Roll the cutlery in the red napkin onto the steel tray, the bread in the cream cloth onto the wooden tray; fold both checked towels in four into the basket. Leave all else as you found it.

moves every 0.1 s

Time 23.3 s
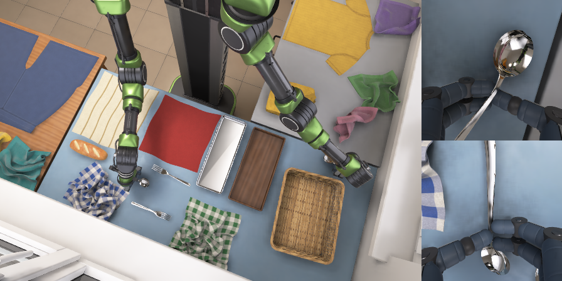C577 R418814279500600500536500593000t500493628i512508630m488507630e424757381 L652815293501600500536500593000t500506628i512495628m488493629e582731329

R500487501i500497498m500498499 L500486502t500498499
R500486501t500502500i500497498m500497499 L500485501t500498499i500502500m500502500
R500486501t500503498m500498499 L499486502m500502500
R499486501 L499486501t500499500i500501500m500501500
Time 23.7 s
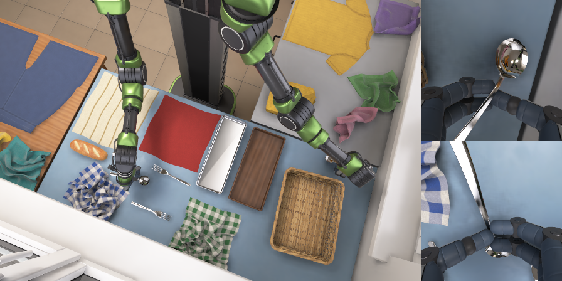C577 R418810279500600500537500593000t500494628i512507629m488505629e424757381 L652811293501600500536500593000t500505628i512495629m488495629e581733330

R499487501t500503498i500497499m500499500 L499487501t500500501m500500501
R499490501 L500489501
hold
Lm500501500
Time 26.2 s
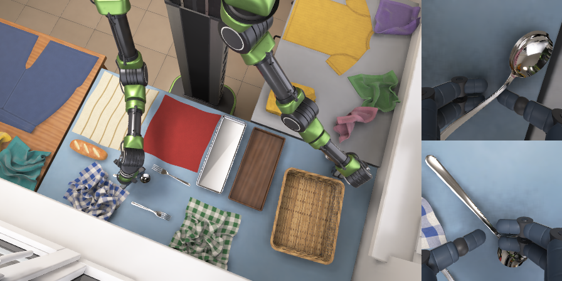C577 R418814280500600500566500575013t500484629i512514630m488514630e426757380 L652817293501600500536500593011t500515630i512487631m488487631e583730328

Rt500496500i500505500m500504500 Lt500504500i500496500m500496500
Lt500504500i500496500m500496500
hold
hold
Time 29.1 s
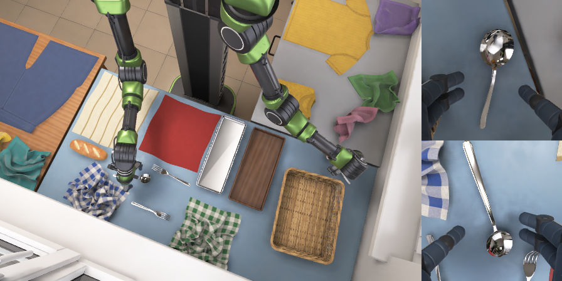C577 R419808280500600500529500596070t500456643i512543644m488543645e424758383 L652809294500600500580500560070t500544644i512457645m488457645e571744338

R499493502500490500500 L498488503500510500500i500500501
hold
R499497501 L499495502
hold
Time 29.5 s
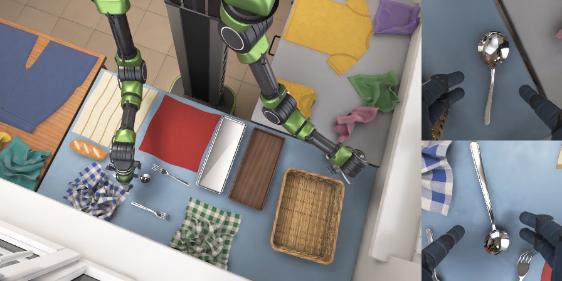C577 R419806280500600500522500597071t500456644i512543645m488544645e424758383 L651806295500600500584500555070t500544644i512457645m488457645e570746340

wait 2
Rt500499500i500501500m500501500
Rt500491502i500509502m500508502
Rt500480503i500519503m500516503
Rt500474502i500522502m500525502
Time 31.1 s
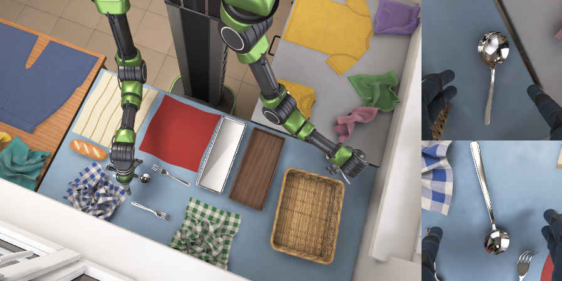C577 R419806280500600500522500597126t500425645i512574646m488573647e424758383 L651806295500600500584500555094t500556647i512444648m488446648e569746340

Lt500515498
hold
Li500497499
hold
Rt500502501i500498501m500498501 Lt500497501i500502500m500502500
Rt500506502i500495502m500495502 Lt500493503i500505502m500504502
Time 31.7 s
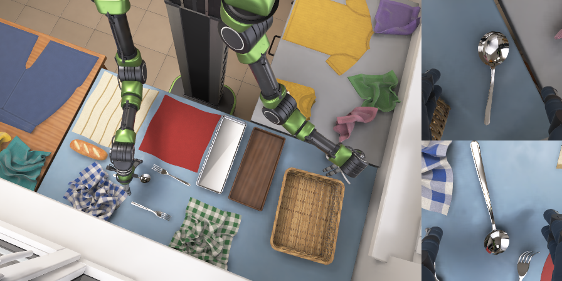C577 R419806280500600500522500597126t500425646i512574647m488573647e424758383 L651806295500600500584500555126t500575645i512427646m488427647e569746340

Rt500505500i500495500m500495500 Lt500495500i500505500m500505500
Li500504500
R499500501t500502499i500493499m500498499 Lt500496498i500503499m500504499
Rt500503499i500497499m500497499 L500500501t500497499i500503499m500503499
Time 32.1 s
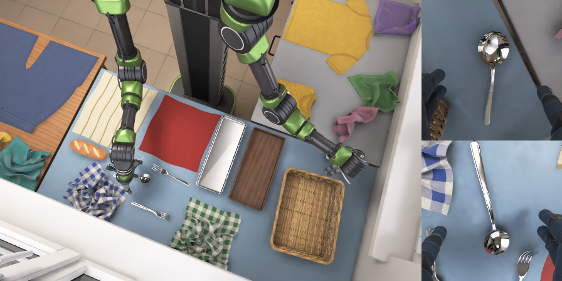C577 R419806280500600500522500597120t500431646i512567647m488568647e424758383 L651806295500600500584500555119t500569646i512433647m488433647e569746340

R499500501500499500500t500509500i500491500m500491500 Lt500493500i500504500m500509500
Rt500503501i500500501m500497501 L500500501500499499500i500505500m500504500
R499500501t500502500i500498500m500498500 Lt500489500i500511500m500510500
Rt500504500i500497500m500496500 Lt500497500i500503500m500501500
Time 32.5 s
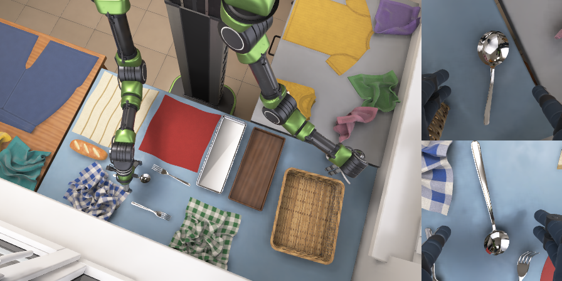C577 R419807280500600500522500598110t500436646i512563647m488563647e424758383 L651807295500600500583500555105t500562646i512439647m488439647e569746340

Rt500510499i500490499m500490499 Lt500498500i500502500m500502500
Rt500510499i500490499m500490499 Lt500495500i500505500m500504500
R500500501t500510499i500490499m500489499 L500500501t500488500i500511500m500511500
Rt500501500i500499500m500499500 L500500501499499500500i500511500m500511500
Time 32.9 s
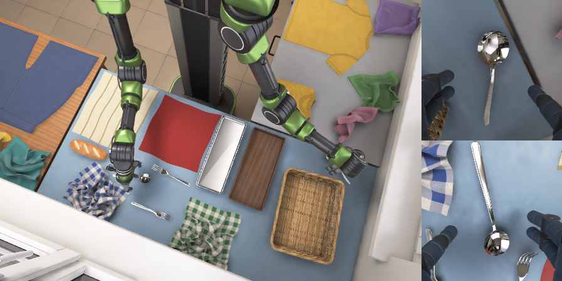C577 R419807280500600500522500598088t500447645i512552646m488552646e424758383 L651807295501600500583499556092t500555646i512446647m488445647e569746340

R499500502t500505500i500496500m500496500 Lt500489500i500512500m500511500
R499500502t500504500i500496500m500496500 Lt500499500i500501500m500500499
R499500502499499500500t500512500i500488500m500488500 L500499502t500496500i500503500m500503500
R499500501t500512500i500488500m500487500 Lt500497500i500503500m500503500
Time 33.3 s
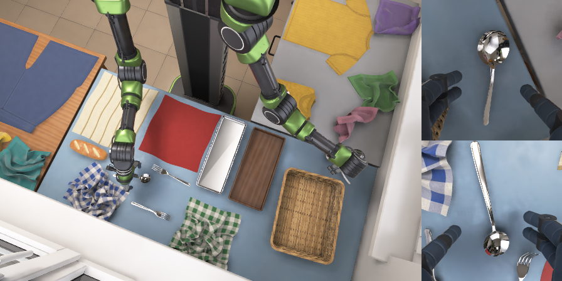C577 R419807280500600500522500598081t500451645i512549646m488548646e424758384 L652807295500600500583500556076t500547646i512454647m488453647e570746340

Rt500512500i500488500m500487500 L500500502500499500500t500489500i500512500m500512500
R499500501t500501500i500499500m500499500 Lt500488500i500512500m500512500
Rt500505500i500496500m500497500 Lt500488500i500512500m500512500
Ri500497500m500497500 Lt500497500i500507500
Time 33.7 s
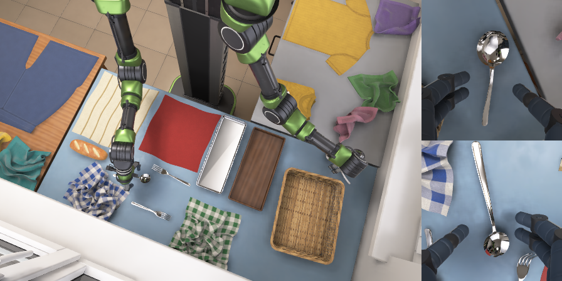C577 R418807280500600500521500598060t500461645i512539646m488538646e424758384 L652807295500600500582500557053t500535646i512465647m488464647e570746340

R499500501t500512500i500488500m500488500 L500499501t500496499i500503499m500503499
Rt500512500i500488500m500488500 Lt500496500i500503500m500503500
R499501501t500512500i500488500m500488500 L500500501t500489500i500511500m500510500
Rt500502500i500499500m500499500 Lt500498500i500502500m500502500
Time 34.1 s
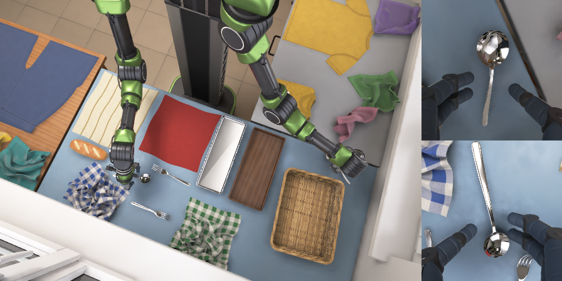C577 R418807280500600500521500598036t500474646i512527647m488526647e424758384 L652807295500600500582500557042t500529646i512471647m488470647e570746339

R500502501t500505499i500496499m500496499 L500501501500499500500t500495498i500505499m500505499
R500502501t500501500i500499500m500499500 L500502501t500496500i500505500m500505500
R500503501t500504499i500496499m500496499 L499502501i500505500m500504500
R500503501t500506498i500495499m500495499 L499503501m500504501
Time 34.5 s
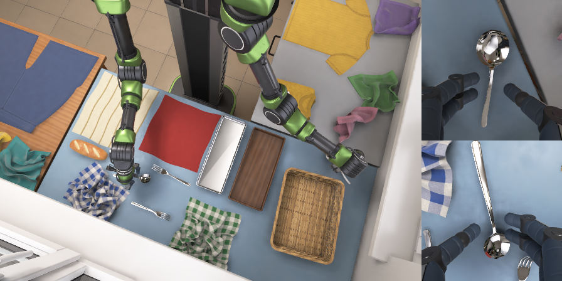C577 R418808280500600500521501598031t500477645i512525646m488524646e424758384 L652808295500600500582500558032t500524645i512476646m488475646e570745339

R499503501t500500501i500501500m500501500 L499503501t500499500m500501500
R499504501t500502500i500499500m500499500 L499503501t500495498i500504499m500504499
R499504501t500498501i500499501m500500501 L500502501t500499500i500501500m500502500
R500504501t500501499i500499500 L500502501
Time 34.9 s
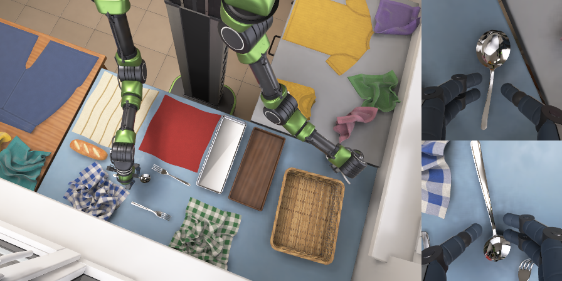C577 R418810280500600500521500598026t500479645i512523646m488522646e424758384 L652809295500600500582500558024t500520644i512480646m488479646e570745339

R500503501t500505499i500496500m500496500 L500503501t500502501
R500503501t500501500i500500501m500500501 L499503501
Rt500503500i500498500m500498500 L499503501
R499502502t500496501i500500501m500501500
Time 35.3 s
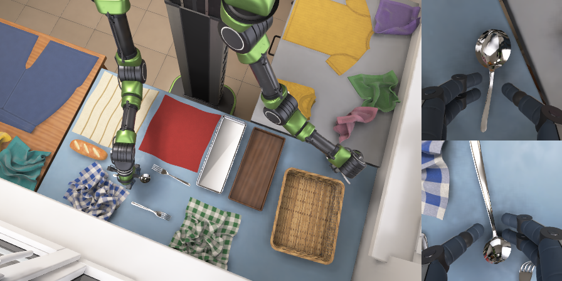C577 R418811280500600500521500598023t500481645i512521647m488521647e424758384 L652811295500600500582500558026t500522645i512479646m488479647e570745339

hold
R499501502 L500500501
hold
hold
Ri500500499
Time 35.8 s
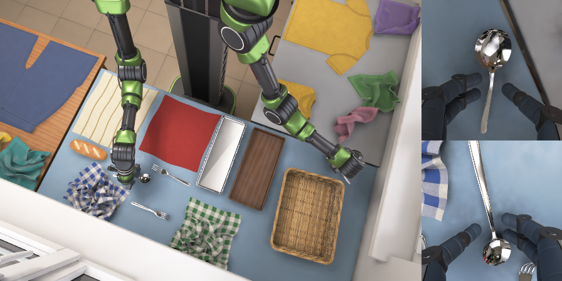C577 R418811280500600500521500598026t500478645i512521646m488521646e424758384 L652811295500600500582500558026t500522645i512479646m488479647e570745339

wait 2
R500501500t500501500i500498500m500499500 L499500502t500498500i500501500m500502500
R501502500t500503499i500496499m500497499 L498501502t500496499i500503499m500503499
R502503500501499499500t500501500i500500501m500499500 L498502503t500499500i500501500m500501500
R502503501t500504499i500498499m500497499 L498502503t500496499i500503499m500503499
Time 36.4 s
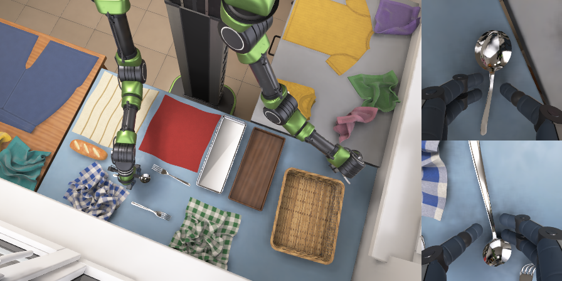C577 R419812280500600500520500598022t500480645i512519646m488519646e424758384 L652812295500600500582500558022t500519645i512481646m488481646e570745339

Rt500500501i500501500m500501500 Lt500499500i500500501m500501500
R500501501500500500500t500503499i500497499m500498499 Lt500496499i500502500m500503500
R500500501t500499500i500500501m500501500 Lt500501501i500500501m500500501
Rt500503499i500498500m500498500 Lt500498500i500502500m500501500
Rt500499501i500501501m500502501 L499499501t500501501m500501500
Rt500502499i500498499m500499500 Lt500498499i500502499m500503499
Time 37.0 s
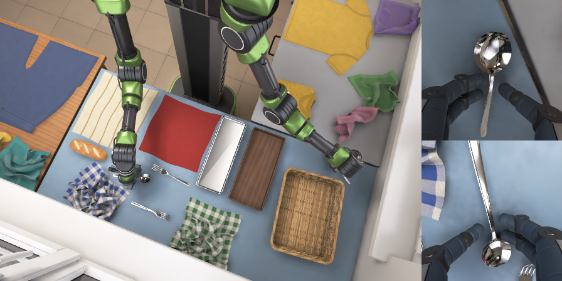C577 R419813280500600500520500598019t500482645i512517646m488519646e424758384 L651812295500600500582500558016t500517645i512483646m488484646e570746339

Rt500500501i500499500m500499501 Lt500501500i500501500m500501500
Rt500501500i500498500m500499500
Rt500502500i500498500m500498500
Rt500500501i500500501m500499500
Rt500502500i500499500m500498500
Rt500500501 Lt500499500i500501500m500501500
Rt500502499i500497499 Lt500497499i500503499m500503499
Rt500501500i500499500m500498500 Lt500500501i500501500m500501500
Rt500503499i500498500 Lt500497499i500503499m500502499
Rt500504499i500498499m500498499 Lt500499501i500501501m500501501
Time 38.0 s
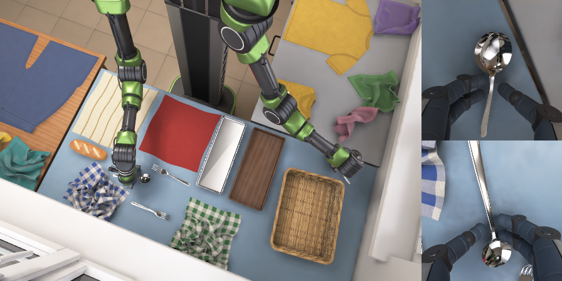C577 R419813280500600500520500598012t500485645i512514646m488515646e424758384 L651812295500600500582500558013t500516645i512486646m488485646e570746339

Rt500500501i500500501m500499500 Lt500498499i500501500m500501500
Rt500501500i500499500m500498500 Lt500499501i500501501m500501501
Rt500499501m500499501 Lt500498499i500502499m500501499
Rt500502499 Lt500498500i500502500m500502500
Rt500504499i500497499m500498499
Rt500501500i500499500m500499500 Lt500497499i500503499m500503499
Rt500503499i500497499m500497499 Lt500501500i500501500m500500501
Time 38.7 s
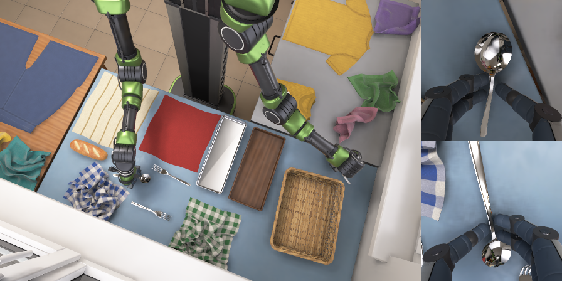C577 R419813280500600500520500598007t500488644i512512646m488513646e424758384 L651812295500600500582500558008t500513645i512488646m488488646e570746339

Rt500499500i500501500m500500501 Lt500498499i500502499m500502499
Rt500502499i500498499m500498499 Lt500501501i500499501m500499501
Rt500499501i500501501m500501500 Lt500498499i500502499m500502499
Rt500502500i500498500m500498499 Lt500498500
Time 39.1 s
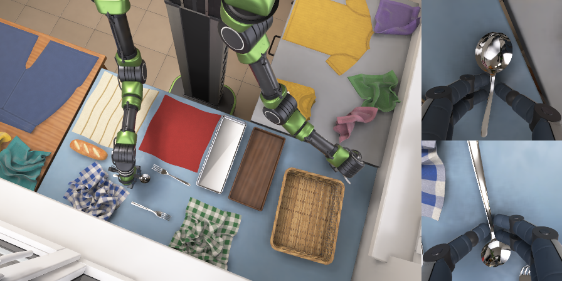C577 R419813280500600500520500598005t500489644i512511646m488512646e424758384 L651812295500600500582500558007t500512645i512489646m488488646e570746339

Li500502499m500502499
Rm500497499
Rt500502499
Li500502500
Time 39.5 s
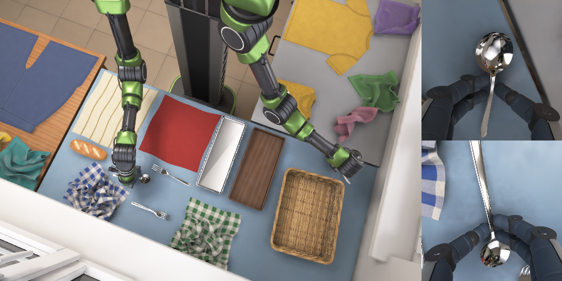C577 R419813280500600500520500598004t500490644i512510646m488511646e424758384 L651812295500600500582500558005t500511644i512490645m488489646e570746339

Ri500499500m500498500 Lt500498499
Lm500502500
hold
Ri500498499
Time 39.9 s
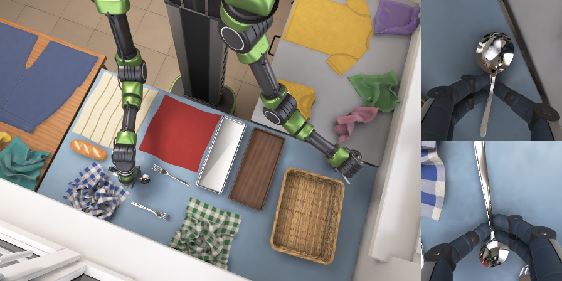C577 R419813280500600500520500598003t500490644i512510646m488510646e424758384 L651812295500600500582500558004t500511644i512490646m488489646e570746339

hold
hold
R500498501 L499498501
R500496501 L499496501
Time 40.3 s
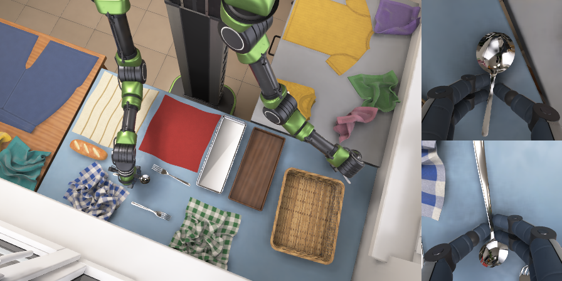C577 R419813280500600500520500598003t500490644i512510646m488510646e424758384 L651812295500600500582500558004t500510644i512490646m488490646e570746339

R500493501 L499493501i500502499
R499490501 L500490501
R499489501 L500489502
R499488501 L499488502
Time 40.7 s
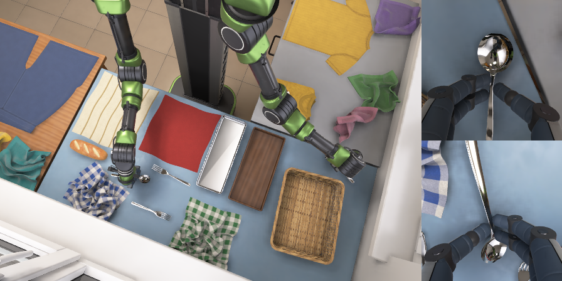C577 R419810280500600500520500598003t500490644i512510646m488510646e424758384 L651810295500600500582500558002t500510644i512491645m488490646e570746340

R500488501 L499488502t500499500i500501500
R500488501 L499488501
R500490501t500501500 L500489501t500499502i500502502m500503501
Rt500497502i500502501m500501501
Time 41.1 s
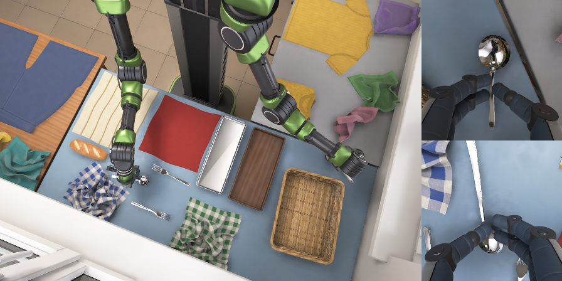C577 R419807280500600500520500598001t500491644i512509645m488509646e424758383 L651807295500600500582500558000t500509644i512492646m488491646e569746340

R499496501t500501502i500498501m500497501 Lt500498502i500503501m500503501
L499498501t500500501i500501500m500501500
Rt500504500i500497500m500495500 Lt500496498i500504498m500504498
Rt500504500i500496500m500496500 Lt500495497i500505498m500504498
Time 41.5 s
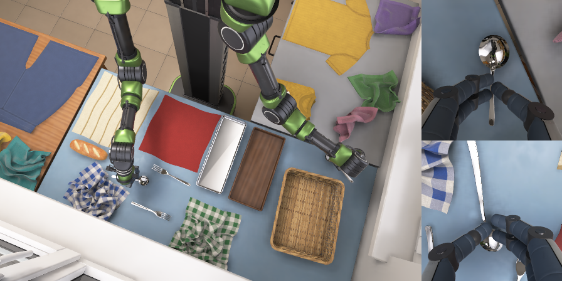C577 R419806280500600500520500598000t500492646i512507646m488507647e424758383 L651806295500600500582500558000t500508646i512494647m488494646e569746340

R500499501m500498500 L499499502t500496498i500504499
R501500501t500499500i500500501m500501500 Lt500500499i500499500m500499500
R502500500t500493500i500506500m500506500 L498499504t500507501i500493501m500493501
R504500499t500492500i500508500m500508500 L497499505t500508501i500491500m500491501
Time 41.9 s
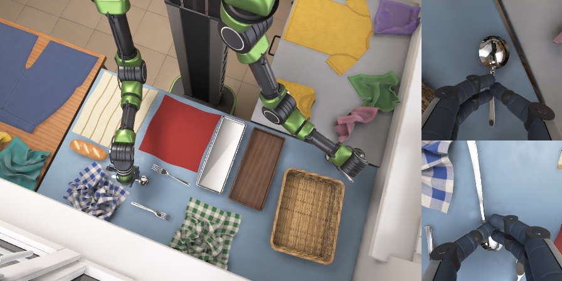C577 R419806280500600500520500598000t500492646i512507647m488506647e424758383 L651806296500600500582500558000t500507644i512495646m488494646e569746340

R505499499t500494500i500506500m500506500 L496499507500499500500t500508502i500491501m500491501
R505499499t500493500i500507500m500507500 L495499507t500507500i500492500m500492500
R505500499500501500500t500494500i500506500m500506500 L495499507t500506500i500493500m500494500
R505500498t500493500i500507500m500508500 L495500507t500507500i500493500m500494500
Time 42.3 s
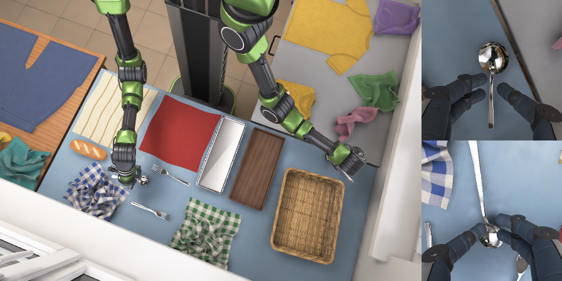C577 R421806279500600500520500598012t500485646i512514647m488513647e424758382 L650806297500600500581500558013t500515645i512486647m488485646e568748341

R506500498t500495500i500506500 L495500507t500506500i500494500m500494500
R506499498t500494500i500507500m500507500 L495500507500499500500t500506500i500494500m500494500
R506500499t500494500i500506500m500506500 L495499507t500506500i500494500m500493500
R506500499t500493500i500507500m500507500 L496499507t500506500i500493500m500494500
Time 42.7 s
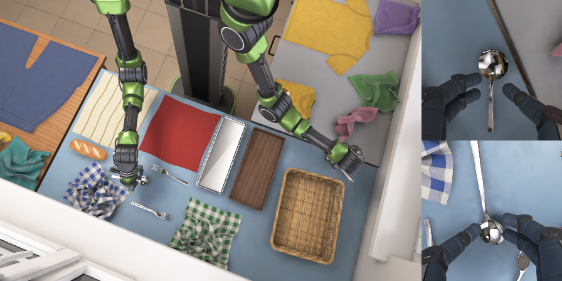C577 R423806278500600501521499598028t500477646i512522647m488522647e425757381 L649806299500600500581500559029t500524645i512478646m488478646e566749343

R506500499499501500500t500494500i500506500m500506500 L495500508t500506500i500493500m500494500
R506500498t500494500i500506500m500506500 L495500508500499500500t500506500i500494500m500494500
R506500498t500495500i500506500m500506500 L495500507t500506500i500494500m500494500
R506500498t500494500i500506500m500506500 L495499507t500506500i500494500m500494500
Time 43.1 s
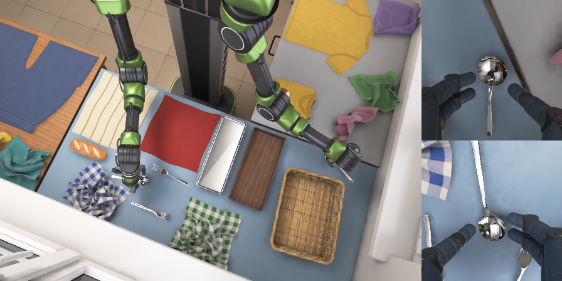C577 R425807277500600500522500598042t500470646i512529647m488529647e426757381 L647807301500600500580500560043t500531646i512471647m488471647e565750344

R506499499t500494500i500506500m500506500 L496499507t500506500i500494500m500494500
R506499499t500493500i500507500m500507500 L495499507t500506500i500494500m500494500
R505500499t500494500i500506500m500506500 L496500507500499500500t500506500i500494500m500493500
R504500499i500505500m500505500 L496500506m500495500
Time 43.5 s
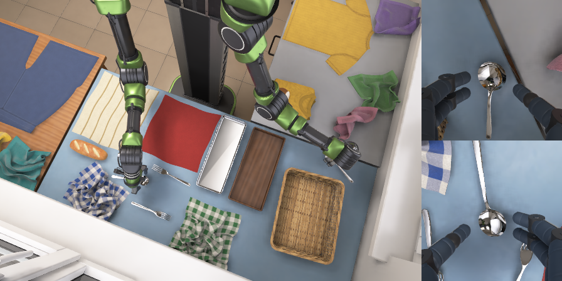C577 R427807277500600500522500598057t500462646i512536647m488536647e426757380 L646807303500600500580500560056t500538645i512464647m488464647e563751346

L497499505
L498499503
hold
R500499501
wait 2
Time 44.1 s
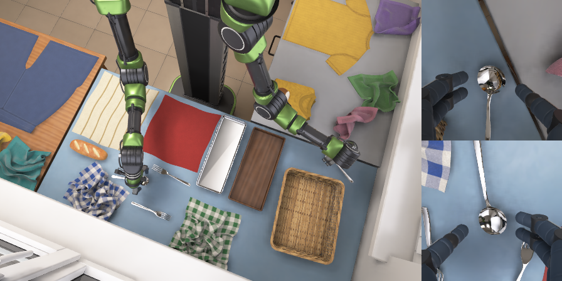C577 R428807276500600500522500598061t500460646i512539647m488539647e426757380 L645807304500600500580500560061t500540645i512462646m488461646e563752346

R500502500503500500500i500499500m500499500 L499502501502500498500m500501500
R501506500506499499500t500501500 L499505500503500496500t500499500i500501500
R501508499508498499500 L499508499505499494500t500496500i500503500m500503500
R501510499509497499500 L499509498505499493500t500499500i500501500m500501500
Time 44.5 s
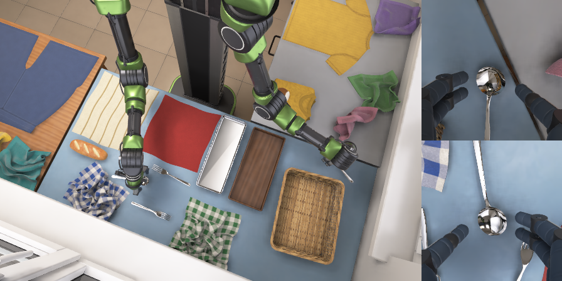C577 R428808276501600505521495598060t500461646i512538647m488538647e426756377 L645808304504600503579495561060t500539645i512462647m488462647e562752346

R501510499509497499500t500504499i500497499m500497499 L499509498506499493500t500496500i500503500m500503500
R500509500509497499500t500502500i500498500m500498500 L499509499505499493500t500499500i500501500m500501500
R500507501507498499500t500504500i500497500m500497500 L499507500504499495500
R500505501t500501500i500500501m500499500 L499506501t500499500
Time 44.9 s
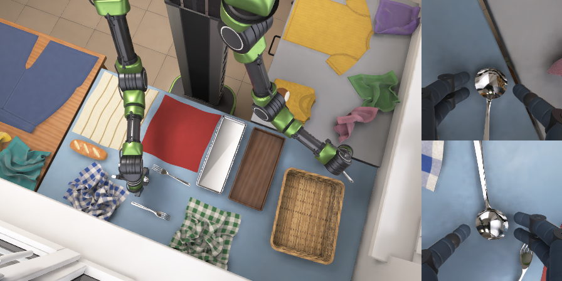C577 R428811276501599514518486597056t500464645i512536646m488536647e426753372 L645811303511599509578486561056t500537646i512464647m488464647e561752345

R500505501t500499500i500499500 L499505501t500501500m500501500
R500504501t500499500 L499504502t500501500
Lt500501500
L500501501
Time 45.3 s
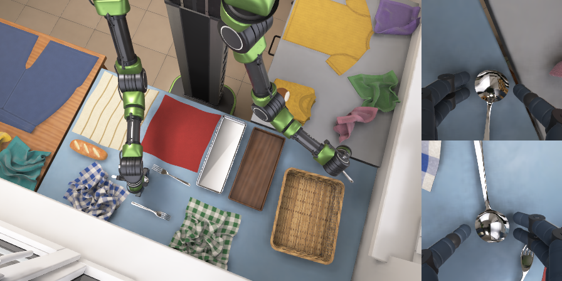C577 R428813276501599516517484597054t500464645i512535646m488535647e426753371 L645813303512599510578485561056t500537646i512464647m488464646e561752344

hold
Rt500503500i500496500m500496500 L500501501t500496500i500504500m500504500
Ri500498500m500498500 Lt500497500i500502500m500502500
Rt500507499i500495499m500495499 Lt500494499i500505500m500505500
Rt500511498i500493499m500493499 Lt500490498i500508499m500508499
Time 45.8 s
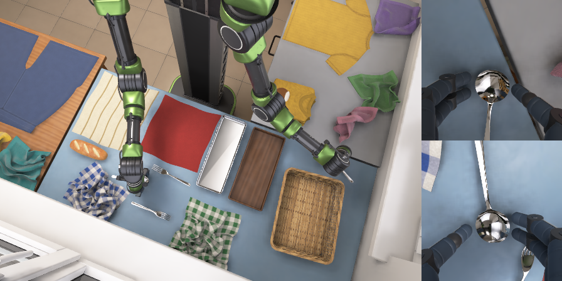C577 R428813276501599515517485597049t500467645i512533646m488533646e427753371 L645813303511599509578485561051t500534645i512466646m488466646e561752344

Rt500510498i500492499m500492499 Lt500490498i500509499m500509499
Rt500497501i500501501m500501501 Lt500491498i500508499m500508499
Rt500494502 Lt500505501i500498501m500497501
Rt500501500i500499500m500499500 Lt500500501i500501501m500500501
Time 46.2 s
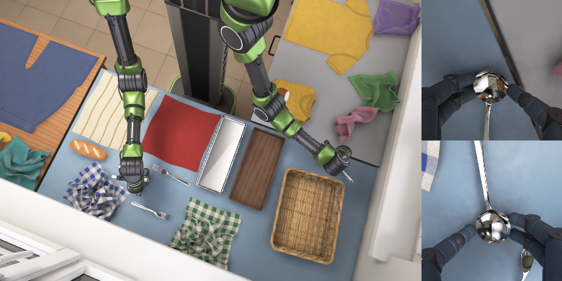C577 R429813276501599516517484597041t500471645i512530646m488529646e427753371 L645813303511599509578485561039t500528644i512471646m488472646e561752344

Rt500507499i500495499m500494499 Lt500495500i500504500m500504500
Rt500511497i500492498m500491498 Lt500490498i500507499m500507499
Rt500509498i500493499
Rt500508498i500493499m500493499 Lt500491498i500509498m500507498
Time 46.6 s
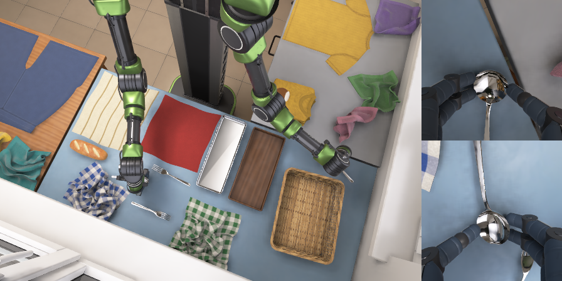C577 R428813276501599516517484597032t500477644i512526645m488525646e426753371 L645813303511599510578485561038t500527645i512471646m488472646e561752344

Rt500505500i500495500m500495500
Ri500496500m500496500
Lm500507499
hold
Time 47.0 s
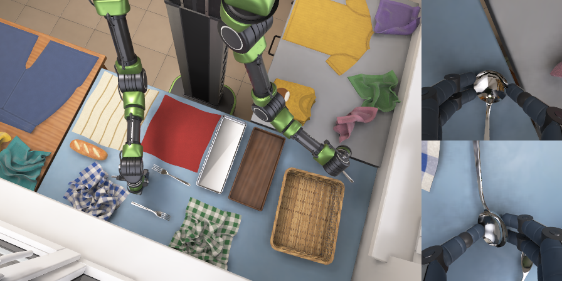C577 R428813276501599516517484597021t500482643i512521645m488520645e427753371 L645813303511599510578485561038t500527645i512472646m488473646e561752344

hold
hold
hold
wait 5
R499497501
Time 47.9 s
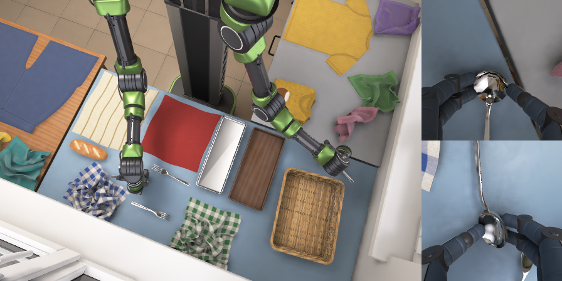C577 R428813276501599516517484597020t500483643i512520645m488519645e427753371 L645813303512599510578485561038t500527645i512472646m488473646e561752344

hold
R499496501
R500497501
hold
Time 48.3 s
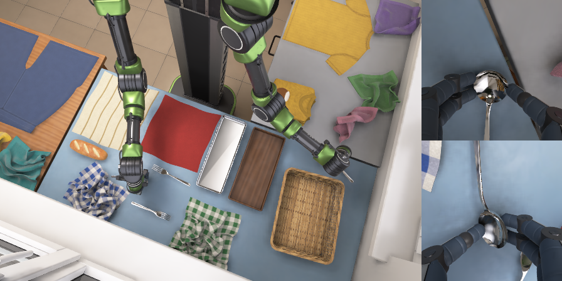C577 R428812276501599516517484597020t500483643i512520645m488519645e426753371 L645813303512599510578485561038t500527645i512472646m488473646e561752344

hold
hold
hold
Rt500499500m500501500
Rt500496501i500502501m500503501
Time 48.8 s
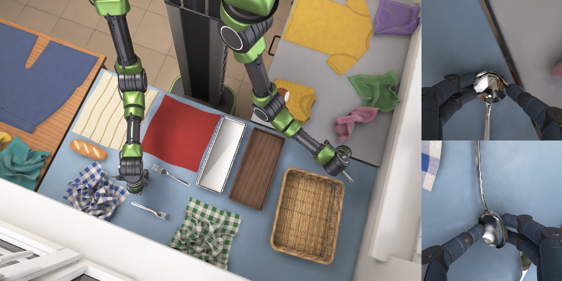C577 R428812276501599516517484597020t500483643i512520645m488519645e427753371 L645813303512599510578485561038t500527645i512472646m488473646e561752344

Rt500495501i500503501m500504501
Rt500500501i500499501m500499501
Ri500498500m500498500
hold
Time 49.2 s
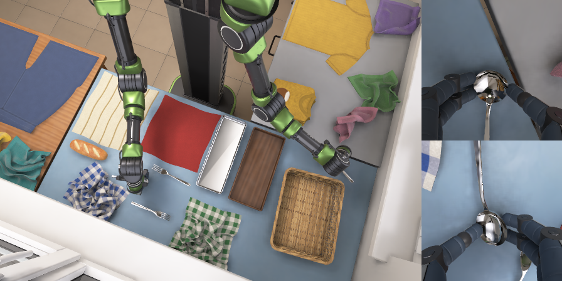C577 R428812276501599516517484597024t500480645i512521646m488520646e426753371 L645813303512599510578485561038t500527645i512472646m488473646e561752344

Rt500503499
Ri500498499m500498499
Rt500504499i500497499m500497499
hold
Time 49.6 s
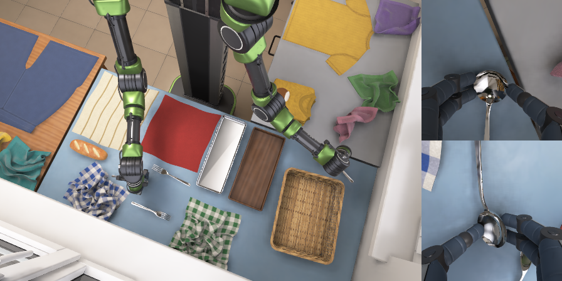C577 R428812276501599516517484597021t500482644i512520646m488519645e426753371 L645813303512599510578485561038t500527645i512472646m488473646e561752344

R499498501 L499499501
R499497501 L499497501
R499496501 L499496501
R500495501 L500495501
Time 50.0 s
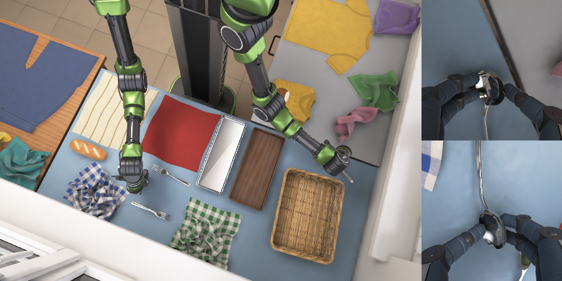C577 R428812276501599516517484597018t500484644i512519646m488518645e426753371 L645813303511599510578485561029t500522644i512476645m488477646e561752344

R500494501 L500494501t500493499i500505500m500505499
R500493501 L500492502i500504500
R500492501t500498500i500501500m500502500 L500492502t500495499i500504500m500504499
R499491501 L499491502t500496500i500504500m500505500
